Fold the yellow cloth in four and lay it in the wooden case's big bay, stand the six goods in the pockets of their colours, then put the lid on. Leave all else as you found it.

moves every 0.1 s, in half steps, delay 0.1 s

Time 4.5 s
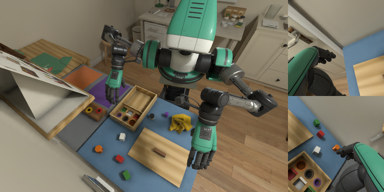C550 R463629363500600500471500404096t515488623i521606624m504606625r487607622l472604602e439597465 L541629291501600500528499596096t515512623i521394624m504394625r487393622l472396602e621618335

hold
B496502494
B485507481
R502498503 B472514462
B460519447
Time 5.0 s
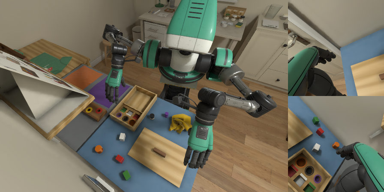C550 R462630372500600501466501406096t515488623i521606624m504606625r487607622l472604602e444597476 L536630296501600501532499595096t515512623i521394624m504394625r487393622l472396602e619618337

B454523437
B452524435
L502500499 B456523439
B464518451
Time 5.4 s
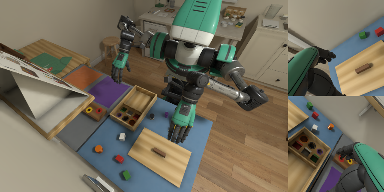C550 R467629407500600500450500413096t515488623i521606624m504606625r487607622l472604602e466597511 L526629319501600500549500587096t515512623i521394624m504394625r487393622l472396602e614618343

B477511469
hold
hold
hold
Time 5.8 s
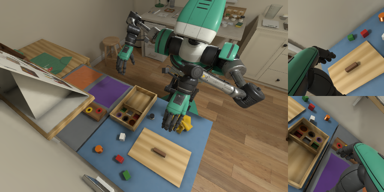C550 R469629416500600500446500416096t515488623i521606624m504606625r487607622l472604602e474597521 L524629325501600500553500585096t515512623i521394624m504394625r487393622l472396602e613618345

hold
hold
hold
hold
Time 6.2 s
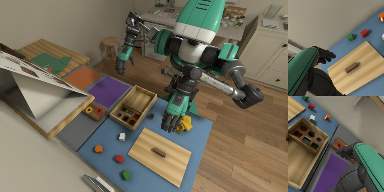C550 R470629417499600500446500416096t515488623i521606624m504606625r487607622l472604602e474597521 L524629326501600500553500585096t515512623i521394624m504394625r487393622l472396602e613618345

hold
hold
hold
hold
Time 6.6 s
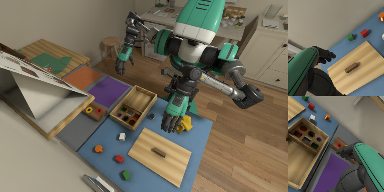C550 R469630416500600500446500416096t515488623i521606624m504606625r487607622l472604602e474597520 L524629325501600500553499585096t515512623i521394624m504394625r487393622l472396602e613618345

R500502500 L500502500
Re498492501 Le504496502
R500502500e499484503 Le506488506
Re501474504 Le508480509
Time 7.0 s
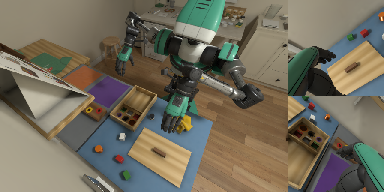C550 R469630416500600500446500416096t515488623i521606624m504606625r487607622l472604602e474596521 L523629325501600500553500585096t515512623i521394624m504394625r487393622l472396602e614617346

R502504503e499470503 L501504502e511480509
Re498466504 Le512476511
Re497464502 Le513472513
Re496464501 Le513470516
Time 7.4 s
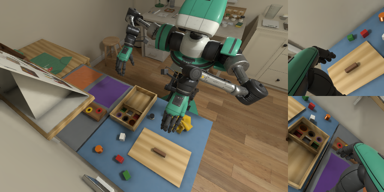C550 R469630416500600500446500416096t515488623i521606624m504606625r487607622l472604602e474589522 L523629325501600500553499585096t515512623i521394624m504394625r487393622l472396602e616612348

Re494464502 L502502499e513470516
Re493466500 Le512468514
Re494472499 Le511470512
R503502501e494476499 L500500500e508472512
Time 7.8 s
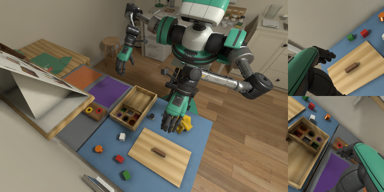C550 R469630416500600500446500416096t515488623i521606624m504606625r487607622l472604602e473583522 L524629325501600500553499585096t515512623i521394624m504394625r487393622l472396602e618605351

Re494482499 Le508476512
Re494486499 L500496500e505476511
Le503484508
R500498500 L500498500
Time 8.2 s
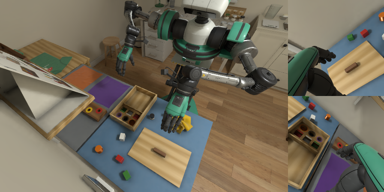C550 R469630416500600500446500416096t515488623i521606624m504606625r487607622l472604602e471580522 L524629325501600500553499585096t515512623i521394624m504394625r487393622l472396602e619601353

R500498500e499496498 L500500500e501494502
Re500498500
hold
hold
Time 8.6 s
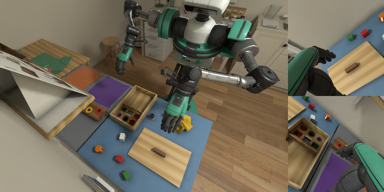C550 R469630416500600500446500416096t515488623i521606624m504606625r487607622l472604602e471580522 L524630325501600500553499585096t515512623i521394624m504394625r487393622l472396602e620600354

hold
hold
R514510493t500502501i500498501m500497500r500497500l500498501 L502506503500512500500t500498501i500502501m500503500r500503500l500502501
R528524484t500508501i500492501m500492500r500492500l500494503 L507514507498526501500t500492501i500508501m500508500r500508500l500506503
R540536478503498501500t500511501i500489501m500488500r500488500l500492504e471652457 L509524511498538501500t500489501i500511501m500512500r500512500l500508504
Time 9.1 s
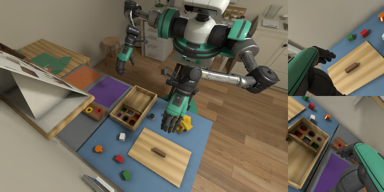C550 R471631415500600500446500416096t515489623i521604625m504605625r487605622l472603603e469586520 L524630326501600500558499582096t515511624i521396625m504396625r488395622l472397603e622601354

R545538474t500512500i500487500m500488500r500488500e482666440 L512528511501544502500t500488500i500513500m500512500r500512500
R549538469500498500500t500512500i500489500m500488500r500488500l501495502e495638438 L511530512501548502500t500488500i500511500m500512500r500512500l500505502
R554542455494496487500t500513500i500489500m500488500r500488500l501493503 L516540516501560502500t500487500i500512500m500512500r500512500l501507503
R555540435486494471500t500514500i500488500m500488500r500488500l500488503 L519544518498574501500t500486500i500512500m500512500r500512500l500512503
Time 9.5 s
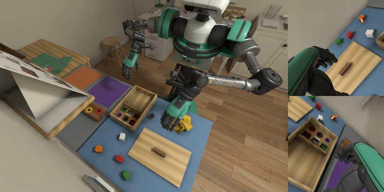C550 R480639410501600500446500416069t515505624i521588625m504589625r488589622l472595607e467614509 L526636328500600500580500559069t515495624i521412625m504411625r488411622l472405607e629605354

R541530425476492453500t500512500i500489500m500488500r500488500l500485502 L523554521498582501500t500488500i500511500m500512500r500512500l500515502
R522516421469492443500t500510500i500488500m500488500r500488500l500487500 L522556522499586503500t500499500i500503500m500504500r500506500
R510506421465494437500t500501500i500498500m500499500r500495500l500493499 L520556523501586502500t500493499i500504499m500502499r500505500l500507499
R509504420466494434500t501512498i500493499m500497499r500496500l500495500 L519554521501586502500t500501500i500502500m500502500r500502500l500500499
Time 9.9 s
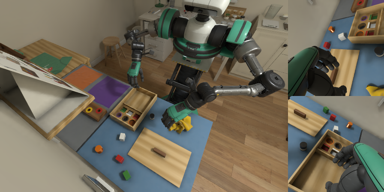C550 R488644394534593485452503412040t515519624i521573626m504574625r488574622l473577609e471627502 L530647333499600499600501506047t515485624i521423625m504423625r488423622l472421609e634611355

R508506418466492434500t500501500i500498500m500497500 L519556521500586500500t500497500i500505500m500505500r500504500l500503500e474520505
R509508417464492435500t500502500 L520556523500584500500t500497500e464518504
R512508420466494438500t500507499i500495499m500498500l500499500 L518558519500576500500t500489499i500505500m500502500e460518505
R512510427469496443500t500500501i500499500 L516562516500562500500t500499500i500501500m500501500
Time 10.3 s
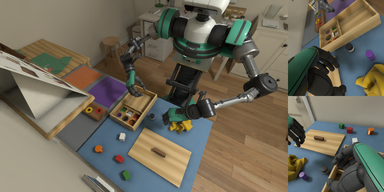C550 R492644377572563470459503409034t515523624i521571625m504571625r488571622l472574609e479641493 L534658337499600500586501449038t515480624i521428625m504427625r488427622l472424609e628615356

R510506443476498456500i500501500 L509556511500538500500t500497500i500502500m500502500
R506502462484498469500 L503544505499516498500t500503501i500498500m500501500
R504500481492500484500t500499500 L501526502
hold
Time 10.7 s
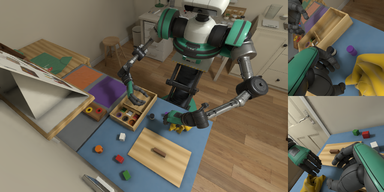C550 R494644367587536466463501407033t515523625i521571625m504571625r488571622l472573609e485648484 L536669339500600501572501430034t515478624i521429625m504428625r488427622l472425609e624619358

hold
R498498501
hold
L500506500
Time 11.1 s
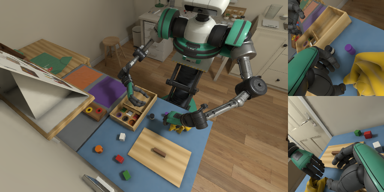C550 R494644366587535465462501407033t515523625i521571625m504571625r488571622l472573609e485648484 L536670339500600500572500431036t515479625i521427625m504428625r488427622l472425609e624619358

L500518500
L500536500
L500548500
L501552502
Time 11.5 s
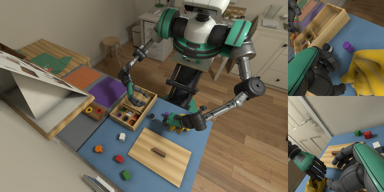C550 R494644366587535465462501407033t515523625i521571625m504571625r488571622l472573609e485648484 L536676339500600501572500431036t515479625i521427625m504428625r488427622l472425609e623621359

L500542500
L500532500
L500522500
L500516500
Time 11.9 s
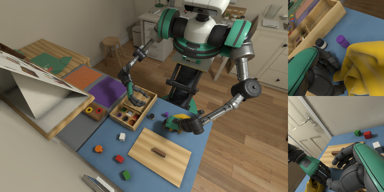C550 R494644366587535465462501407033t515523625i521571625m504571625r488571622l472573609e485648484 L536683339500600501572501431036t515479625i521427625m504428625r488427622l472425609e622624360

hold
L501502502
hold
hold
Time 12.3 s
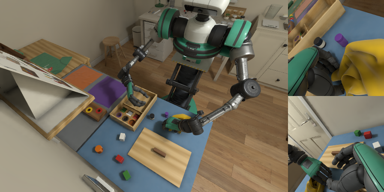C550 R494644366587535465462501407033t515523625i521571625m504571625r488571622l472573609e485648484 L536684339500600500572500430036t515479625i521427625m504428625r488428622l472425609e622624360

Lt500496499i500502500m500502500r500502500l500502500
L500502500t500494500i500505500m500505500r500505500l500505500
L500502500500500500500r500505500l500505500
Lt500495500i500505500m500505500r500505500l500505500
Lt500494500i500505500m500505500r500505500l500505500
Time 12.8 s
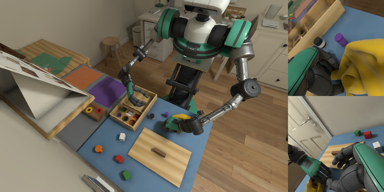C550 R494644366587535465462501407033t515523625i521571625m504571625r488571622l472573609e485648484 L536684339500600500572500431028t515476625i521433625m504433625r488433622l472430609e622624360

L498504501500500500500t500493499i500505500m500505500r500505500l500505500
Li500505500m500505500r500505500l500505500
Lt500493499i500505500m500505500r500505500l500505500
L501504502i500505500m500505500r500505500l500505500
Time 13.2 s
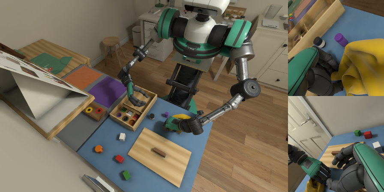C550 R494644366587535465462501407033t515523625i521571625m504571625r488571622l472573609e485648484 L536684339500600500572500430016t515470624i521439626m504440625r488439622l472437609e621624360

Lt500496500i500505500m500505500r500505500l500506500
Lt500496500i500506500m500505500r500505500l500506500
L503506498t500496500i500506499m500505500r500505500l500506500
Lt500496500i500507499m500505500r500505500l500506500
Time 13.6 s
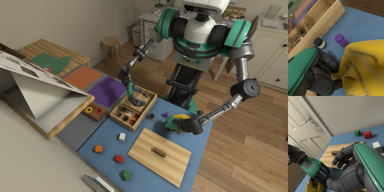C550 R494644366587535465462501407033t515523625i521571625m504571625r488571622l472573609e485648484 L535684339500600500572500430005t515465624i521443626m504446625r488446622l472444609e621624360

Lt500496500i500507499m500505500r500505500l500506500
Lt500496500i500505500m500505500r500506500l501505500
Lt500495500i500505499m500505500
Lt500494500i500505499m500501500
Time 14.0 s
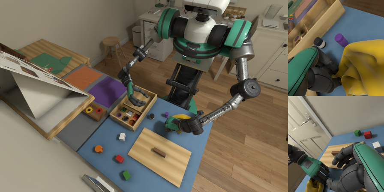C550 R494644366587535465462501407033t515523625i521571625m504571625r488571622l472573609e485648484 L536684339500600500572500430000t515463625i521449626m504450626r487452622l473450610e621624360

L502506499t500495499i500503499m500502499
Lt501490497i499506498m500504498
Lt501487496i499508497m500506498
hold
hold
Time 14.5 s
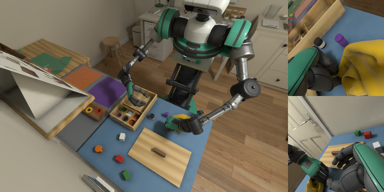C550 R494644366587535465462501407033t515523625i521571625m504571625r488571622l472573609e485648484 L536684339500600500572500430000t515462625i522449626m503452626r488453622l473451609e622624360

L501482502
L504462502
L505438504
L508426504500498500500
L512410504500496500500
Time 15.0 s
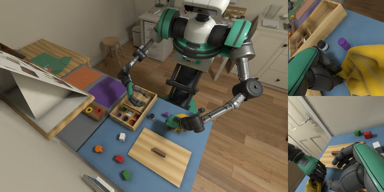C550 R494644366587535465462501407033t515523625i521571625m504571625r488571622l472573609e485648484 L536676340500600500572500431000t516462625i522449626m503453626r488453622l473451609e625621359

L517400501502492499500
L523390499502488499500e536456486
L527386497502486499500
L529384497500486500500
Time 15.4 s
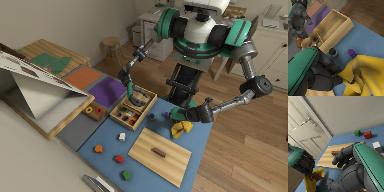C550 R494644366587535465462501407033t515523625i521571625m504571625r488571622l472573609e485648484 L540655339500600500576500436000t516462625i522449626m503453626r488453622l473451609e632613356

L529384497500486500500
L528382496500486500500
L526384495502488499500
L521386498502492499500e503452493
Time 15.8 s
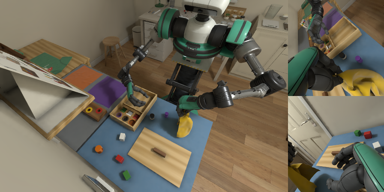C550 R494644366587535465462501407033t515523625i521571625m504571625r488571622l472573609e485648484 L546631338500600499583499444000t516462625i522449626m503453626r488453622l473451609e636605355

L515390497502494499500e496450493
L511390498
L506392498
L506390498
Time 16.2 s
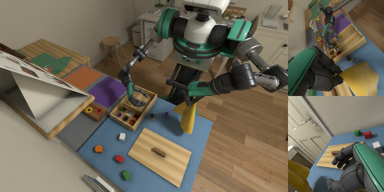C550 R494644366587535465462501407033t515523625i521571625m504571625r488571622l472573609e485648484 L549609338500600500585500447000t516462625i522449626m503453626r488453622l473451609e634595353

L506392498
L504394499
L504402499e470442506
L503422498
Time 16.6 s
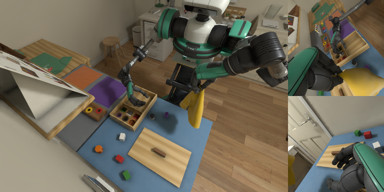C550 R494644366587535465462501407033t515523625i521571625m504571625r488571622l472573609e485648484 L550587337500600500585500447000t516462625i522449626m503453626r488453622l473451609e627585353

L502444499
L500472500
hold
hold
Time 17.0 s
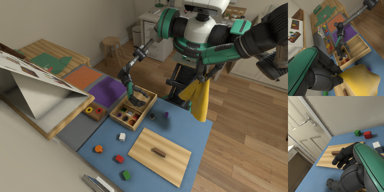C550 R494644366587535465462501407033t515523625i521571625m504571625r488571622l472573609e485648484 L550577337501600500585500447000t516462625i522449626m503453626r488453622l473451609e624580354

hold
L501500502
hold
hold
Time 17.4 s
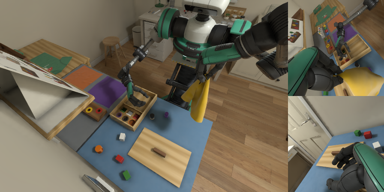C550 R494644366587535465462501407033t515523625i521571625m504571625r488571622l472573609e485648484 L550578337501600500585499447000t516462625i522449626m503453626r488453622l473451609e624580354

hold
hold
hold
hold
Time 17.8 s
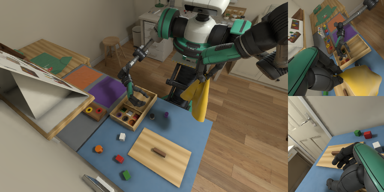C550 R494644366587535465462501407033t515523625i521571625m504571625r488571622l472573609e485648484 L550578337501600500585499447000t516462625i522449626m503453626r488453622l473451609e624580354

hold
hold
hold
hold
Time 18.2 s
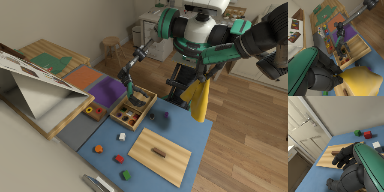C550 R494644366587535465462501407033t515523625i521571625m504571625r488571622l472573609e485648484 L550578337501600500585499447000t516462625i522449626m503453626r488453622l473451609e624580354

hold
hold
hold
hold
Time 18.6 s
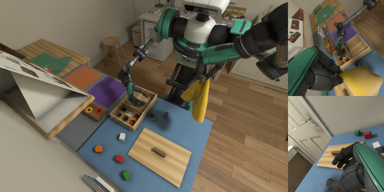C550 R494644366587535465462501407033t515523625i521571625m504571625r488571622l472573609e485648484 L550578337501600500585499447000t516462625i522449626m503453626r488453622l473451609e624580354

hold
hold
hold
hold
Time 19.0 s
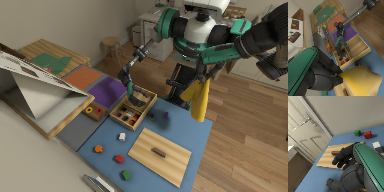C550 R494644366587535465462501407033t515523625i521571625m504571625r488571622l472573609e485648484 L550578337501600500585499447000t516462625i522449626m503453626r488453622l473451609e624580354

hold
hold
hold
hold
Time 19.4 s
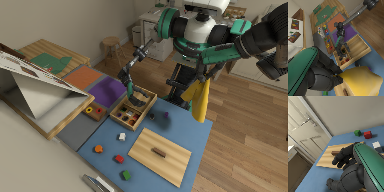C550 R494644366587535465462501407033t515523625i521571625m504571625r488571622l472573609e485648484 L550578337501600500585499447000t516462625i522449626m503453626r488453622l473451609e624580354

hold
hold
hold
hold
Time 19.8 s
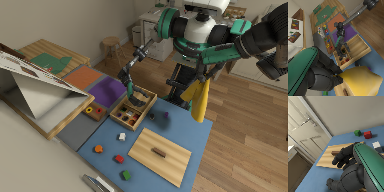C550 R494644366587535465462501407033t515523625i521571625m504571625r488571622l472573609e485648484 L550578337501600500585499447000t516462625i522449626m503453626r488453622l473451609e624580354

hold
hold
hold
hold
